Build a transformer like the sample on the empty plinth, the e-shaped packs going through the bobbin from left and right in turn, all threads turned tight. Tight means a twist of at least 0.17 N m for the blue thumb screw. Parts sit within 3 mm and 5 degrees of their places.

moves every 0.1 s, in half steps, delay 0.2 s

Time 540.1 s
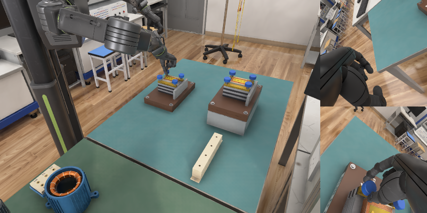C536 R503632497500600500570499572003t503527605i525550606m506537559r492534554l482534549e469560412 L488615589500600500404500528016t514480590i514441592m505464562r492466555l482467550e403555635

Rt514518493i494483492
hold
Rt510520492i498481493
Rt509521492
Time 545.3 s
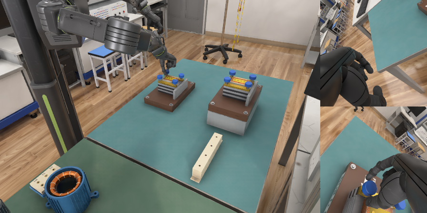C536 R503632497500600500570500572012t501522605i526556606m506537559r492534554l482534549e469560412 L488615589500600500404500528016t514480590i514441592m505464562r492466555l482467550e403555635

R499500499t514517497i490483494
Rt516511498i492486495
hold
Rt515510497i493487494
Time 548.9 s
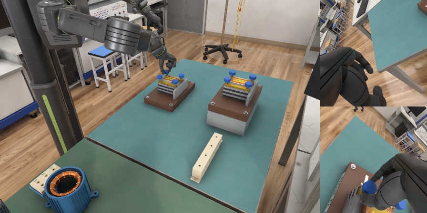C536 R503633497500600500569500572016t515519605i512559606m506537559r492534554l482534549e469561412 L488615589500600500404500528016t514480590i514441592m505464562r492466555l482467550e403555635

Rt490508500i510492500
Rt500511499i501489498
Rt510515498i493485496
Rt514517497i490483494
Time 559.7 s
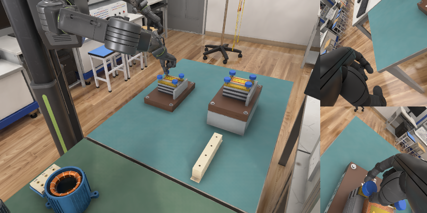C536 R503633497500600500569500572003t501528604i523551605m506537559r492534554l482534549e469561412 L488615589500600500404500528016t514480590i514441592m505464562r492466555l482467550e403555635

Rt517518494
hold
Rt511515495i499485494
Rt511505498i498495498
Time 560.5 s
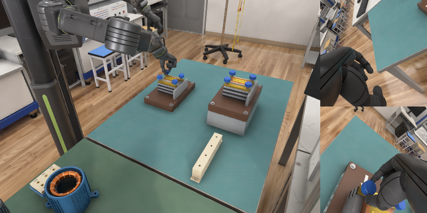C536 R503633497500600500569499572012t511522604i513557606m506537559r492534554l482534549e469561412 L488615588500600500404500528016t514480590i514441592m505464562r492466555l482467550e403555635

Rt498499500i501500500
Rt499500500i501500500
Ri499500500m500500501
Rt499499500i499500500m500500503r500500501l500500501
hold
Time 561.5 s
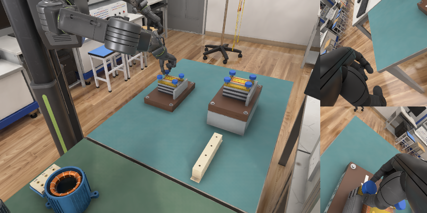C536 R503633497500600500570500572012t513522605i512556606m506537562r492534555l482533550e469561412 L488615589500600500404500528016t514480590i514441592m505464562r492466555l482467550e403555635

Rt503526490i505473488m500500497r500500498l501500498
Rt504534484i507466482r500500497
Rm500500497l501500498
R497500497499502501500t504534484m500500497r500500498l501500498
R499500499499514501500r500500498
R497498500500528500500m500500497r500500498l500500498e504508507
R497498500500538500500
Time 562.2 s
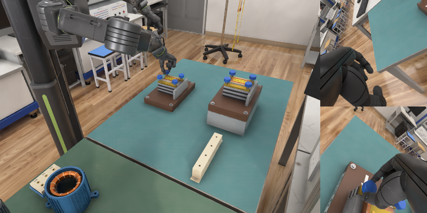C536 R503633497500600500570500571009t513524604i513554605m506537557r492534552l483533547e470561412 L488615589500600500404500528016t514480590i514441592m505464562r492466555l482467550e403555635

R497498500501544499500m500500498r500500498l500500498
R497498500500544500500m500500498r500500498
R497498500500546500500
R497500500500546500500
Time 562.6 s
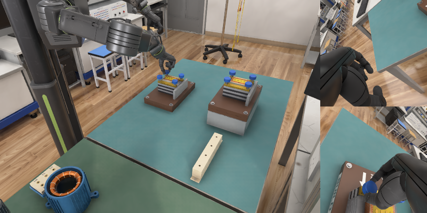C536 R503633497500600500583500556009t510524604i513554605m506537555r492533550l483533545e470563413 L488615589500600500404500528016t514480590i514441592m505464562r492466555l482467550e403555635

R499498499500546500500t511533484m500501499r499501499l500501499
R499498499500544500500
R499498499499542499500e514510528
R499498499499530499500t516533484r500501499l500501499
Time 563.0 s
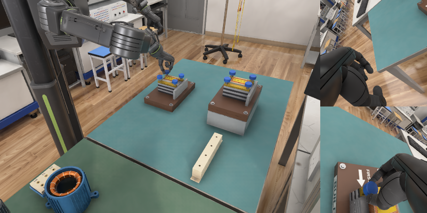C536 R502633498499600500594500535008t505525604i514554605m506537553r492534548l482533544e471566416 L488615589500600500404500528016t514480590i514441592m505464562r492466555l482467550e403555635

hold
Rt518534483r500501499
R497498497
hold
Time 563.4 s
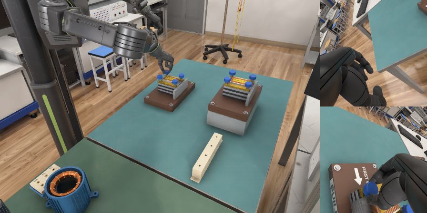C536 R503633498500600500598500520008t505524604i514553605m506538553r492535547l482535543e473567420 L488615589500600500404500528016t514480590i514441592m505464562r492466555l482467550e403555635

hold
R497498497500510500500t518534482r500501500e506494509
R499498499500522500500e513488521
R499498499500534500500e518482533
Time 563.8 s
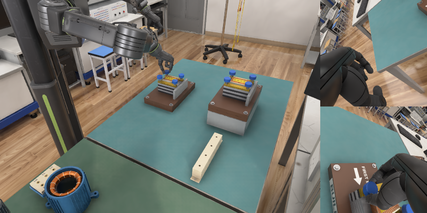C536 R503633498500600500598500520009t506524604i514553605m506538553r492535547l482535543e473567420 L488615589500600500404500528016t514480590i514441592m505464562r492466555l482467550e403555635

R499498499500540500500e521478541
R499498499500542500500t519535482i506469484e522472545
R497498500500544500500e524462550
R499498499500536500500e521460550
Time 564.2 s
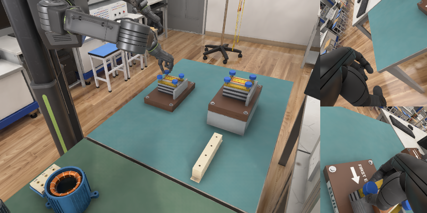C536 R503633498500600500600500503009t507524604i514553605m506538553r492536547l482535543e475565423 L488615589500600500404500528016t514480590i514441592m505464562r492466555l482467550e403555635

R497498500500524500500
hold
hold
hold
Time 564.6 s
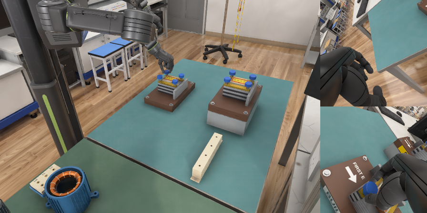C536 R503633498500600500599500486009t508524604i513554605m506538553r492536547l482535543e478560430 L488615589500600500404500528016t514480590i514441592m505464562r492466555l482467550e403554635

hold
Rt513526490i504477491
Rt505508498i501493498
Rt500499500i500501500
Rt501499500
Rt501498500i500501500
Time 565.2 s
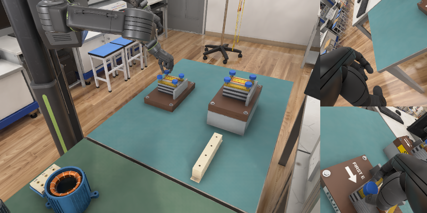C536 R503633498500600500599500485010t506523604i513555606m506538553r492536547l482535543e479559431 L488615589500600500404500528016t514480590i514441592m505464562r492466555l482467550e403555635

Rt501498500i500501500
Rt502493500i500505500m500499502r500500501l500500501
Rt503493500i500508499m500499505r500500503l500499503
Rt504496500i500506499r500499503l500498505
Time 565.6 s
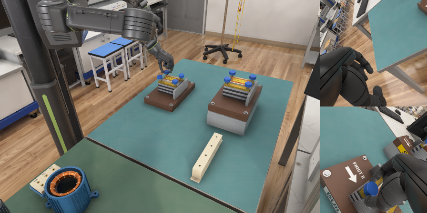C536 R503633498500600500599500485014t507521604i513557606m506538553r492536547l482535543e479559431 L488615589500600500404500528016t514480590i514441592m505464562r492466555l482467550e403554635

Ri500502500m499500505r500498505
R500496497m499500505r500499503l500500503
R500488497t502501500r500501503l500500502e501486504
R499480499t501501501i500499500r500500502e503474506
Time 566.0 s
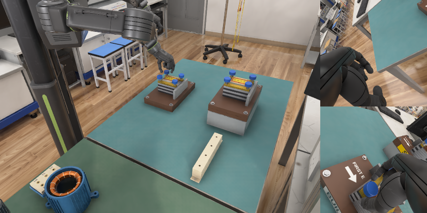C536 R503633498500600500599500485022t511515604i513564605m506537558r492535551l482533547e479559431 L488615589500600500404500528016t514480590i514441592m505464562r492466555l482467550e403554635

R497474497500498500500l501500501e500464503
R496472496500492500500l501500501e499468499
R496476493500482500500m500500501r500500501e493478479
R494480489500472500500r500500501
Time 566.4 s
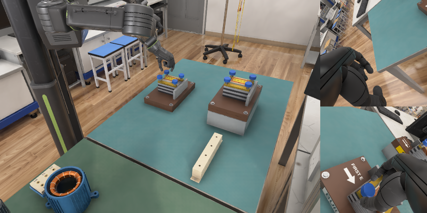C536 R503630498500600500599500485021t512516605i513563605m505537562r492534554l482533549e479556431 L488615589500600500404500528016t514480590i514441592m505464562r492466555l482467550e403555635

R492484486500460500500
R490484484500452500500
R490488484500448500500
R489490483500444500500
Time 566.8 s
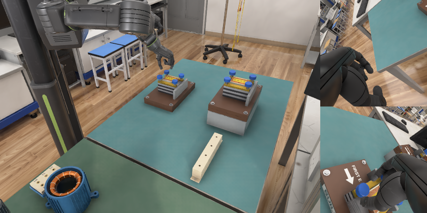C536 R502627496500600500600500501021t512516605i513563605m505536562r492534555l482533550e477553427 L488615589500600500404500528016t514480590i514441592m505464562r492466555l482467550e403555635

R487492482500436500500e471478445
R486492477500426500500e465470439
R485492476501418501500e461470438
R485494473501414501500e458486438
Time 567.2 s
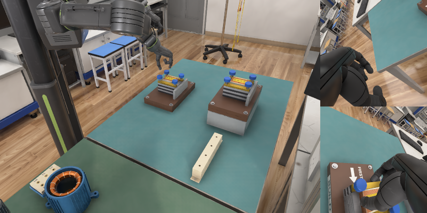C536 R501626494500600499595500532021t512516605i513563605m505536562r492534555l482533550e473550419 L488615589500600500404500528016t514480590i514441592m505464562r492466555l482467550e403555635

R485496473501412501500e459496442
R485498473501410501500e465500453
R485498473503410500500e472498466
R486498474503410500500e478508472
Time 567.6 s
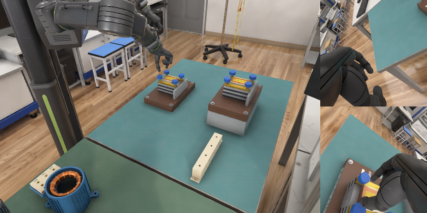C536 R498625490499600499570501572021t512516605i513563605m505536562r492534555l482533550e467547409 L488615589500600500404500528016t514480590i514441592m505464562r492466555l482467550e403555635

R487500476503414500500e485522479
R487502479503416500500
R487508482503426500500
R489512486503438500500
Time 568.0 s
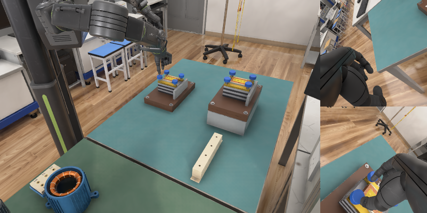C536 R496625486500600498529502596021t512516605i513563605m505536562r492534555l482533550e463548404 L488614589500600500404500528016t514480590i514441592m505464562r492466555l482467550e403555635

R490520490503454500500
R492526491503468500500
R494530494501480501500
R496528496
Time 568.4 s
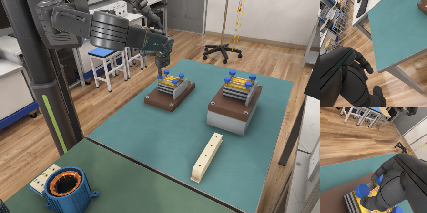C536 R495628484500600500496500600021t512516605i513563605m505536562r492534555l482533550e462554403 L488615589500600500404500528016t514480590i514441592m505464562r492466555l482467550e403555635

R497520497
hold
hold
hold
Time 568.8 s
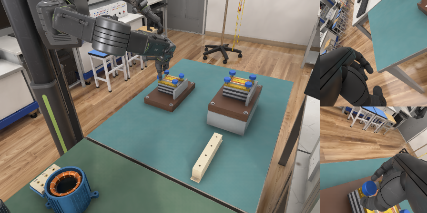C536 R494632483499600500490500599021t512516605i513563605m505536562r492534555l482533550e463558403 L488615589500600500404500528016t514480590i514441592m505464562r492466555l482467550e403555635

Rt500501500
Rt500506500i499495500
hold
Rt500506500i500495500
Rt500505500i500494500
Rt500505500i500494500
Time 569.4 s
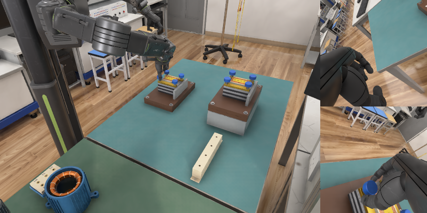C536 R494632483499600500490500599015t512521605i512560605m505536562r492534555l482533550e463558403 L488615589500600500404500528016t514480590i514441592m505464562r492466555l482467550e403555635

Rt500502499i500497499
Rt501509497i502491497m500500499r500500499l500500499
Rt502516495i503485495m500500497r500500497l500500498
Rt502518494i503482494
Rm500500497l501500498
Rm500500497r500500498l501500498
Rr500500498
Rm500500497r500500498l500500498
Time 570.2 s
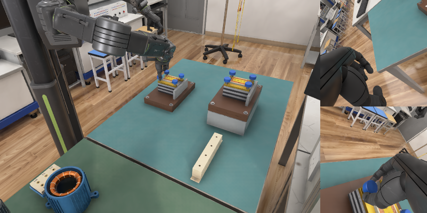C536 R494632483499600500490500599009t513524604i513556605m505537559r492534552l483533547e463558403 L488615589500600500404500528016t514480590i514441592m505464562r492466555l482467550e403555635

hold
Rm500500498r500500498l500500498
Rm500500498r500500498
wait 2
Rm500501499r499501499l500501499
hold
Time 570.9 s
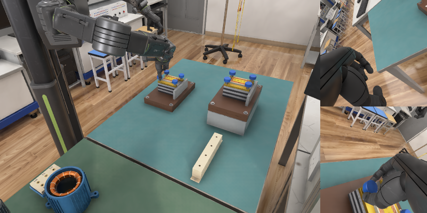C536 R494632483499600500490500599010t513524604i513556605m505537554r492534548l482533544e463558403 L488615589500600500404500528016t514480590i514441592m505464562r492466555l482467550e403555635

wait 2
Rt502516495i502485495m500500501r500500501l500500501
Rt500500499i500500499m500500502
Rt499495500i500505500r500499502l500499502
Rt496496500i504504500m500500502r500499502
Rt490500500i509500500m500500502l501500502
Rt487505500i513495500r500500502
Rt488507500i511493500m500500502l501500501
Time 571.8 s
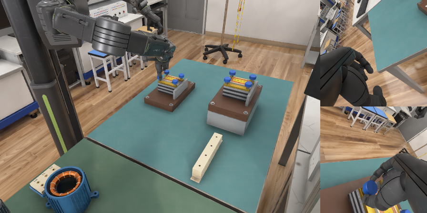C536 R494632483499600500490500599016t510520604i516560605m505538556r491534550l482533545e463558403 L488614589500600500404500528016t514480590i514441592m505464562r492466555l482467550e403555635

Rt497509500i504492500
Rt507513499i496487497r500500501l500500501
Rt514517497i491483494
Rt516511498i492487495m500500501
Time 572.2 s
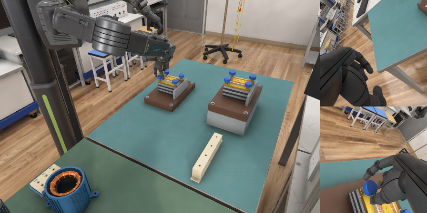C536 R494632483499600500490500599004t499528605i527552605m505537558r492534552l482533547e463558403 L488615589500600500404500528016t514480590i514441592m505464562r492466555l482467550e403555635

hold
Rt515512498r500500501
Rt515514496i494486494
Rt514516494
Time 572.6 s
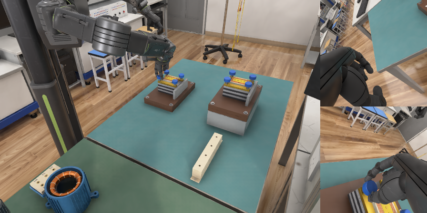C536 R494632483499600500490500599004t503527605i523551605m505537559r492534552l482533547e463558403 L488615589500600500404500528016t514480590i514441592m505464562r492466555l482467550e403555635

Rt514517493i494485493
Rt513518493
Rt512519493
Rt511520492i498482493
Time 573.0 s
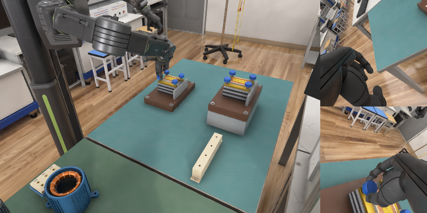C536 R494632483499600500490500599008t507525605i519554605m505538559r492534553l482533547e463558403 L488615589500600500404500528016t514480590i514441592m505464562r492466555l482467550e403555635

Rt504500500i495501500
Rt504497500i496504500
Rt502496500i497505500
Rt499497500i501504500
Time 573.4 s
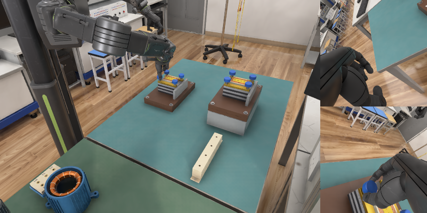C536 R494632483499600500490500599011t512523605i513557606m505538559r492534553l482533547e463558403 L488615589500600500404500528016t514480590i514441592m505464562r492466555l482467550e403555635

Rt492499500i507501500
Rt487504500i513497500l501500501
Rt486507499i514493499
Rt492509499i508492499
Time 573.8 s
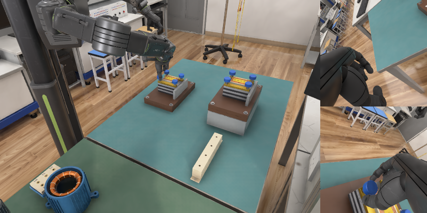C536 R494632483499600500490500599016t509520605i517560606m505538559r492534553l482533547e463558403 L488615589500600500404500528016t514480590i514441592m505464562r492466555l482467550e403555635

Rt502511499i499489498
Rt511516498i492484496
Rt514517497i491483494
Rt516511499i493488496
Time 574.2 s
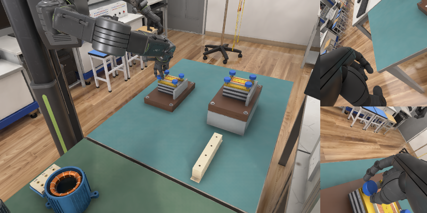C536 R494632483499600500490500599003t499529604i527551605m505538559r492534553l483533548e463558403 L488615589500600500404500528016t514480590i514441592m505464562r492466555l482467550e403555635

Rt516512498i493488495
Rt515513496i493487494
Rt515515495
Rt514517494i495485493
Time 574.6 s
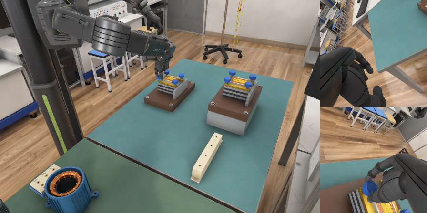C536 R494632483499600500490500599005t503527605i523552605m505538559r492534553l483533548e463558403 L488614589500600500404500528016t514480590i514441592m505464562r492466555l482467550e403555635

Rt513518493i495484493
Rt512520492
Ri497482493
hold
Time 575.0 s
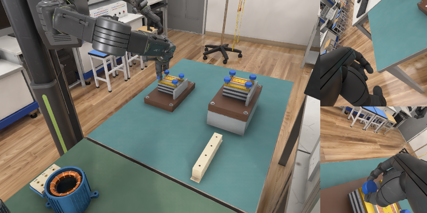C536 R494632483499600500490500599009t509524605i517555605m505538559r492534553l483533548e463558403 L488615589500600500404500528016t514480590i514441592m505464562r492466555l482467550e403555635

Rt502499499i497502500
Rt500496499i498505500
Ri500505500
Rt494498500i505503500
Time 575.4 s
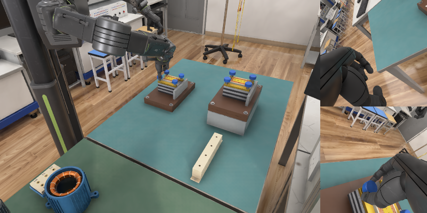C536 R494632483499600500490500599012t514523605i513557605m505538559r492534553l483533548e463558403 L488615589500600500404500528016t514480590i514441592m505464562r492466555l482467550e403555635

Rt488502500i511499500
Rt485506500i514494500
Rt489508500i510492500
Rt498510500i502491499
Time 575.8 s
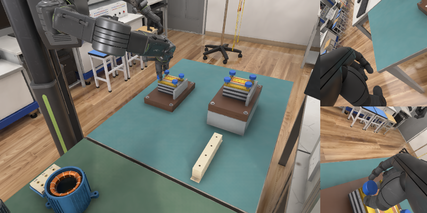C536 R494632483499600500490500599015t506521604i521560605m505538559r492534553l483533548e463558403 L488615589500600500404500528016t514480590i514441592m505464562r492466555l482467550e403555635

Rt508514499i494486497
Rt514517497i491483494
Rt516511498i493487495
hold
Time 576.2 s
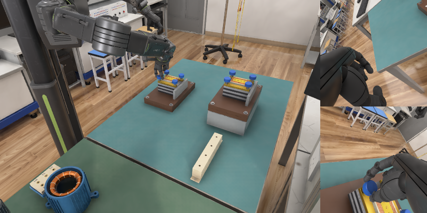C536 R494632483499600500490500599001t500530605i525550605m505538559r492534553l483533548e463558403 L488615589500600500404500528016t514480590i514441592m505464562r492466555l482467550e403555635

Rt516512497
Rt515514496i493486494
Rt515516494i493486493
Rt514517493
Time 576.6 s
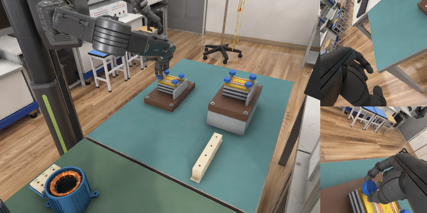C536 R494632483499600500490500599004t503527605i524551605m505538559r492534553l483533548e463558403 L488615589500600500404500528016t514480590i514441592m505464562r492466555l482467550e403555635

Rt513519493i496483493
Rt512520492
Ri498482493
Rt504500500i496501500
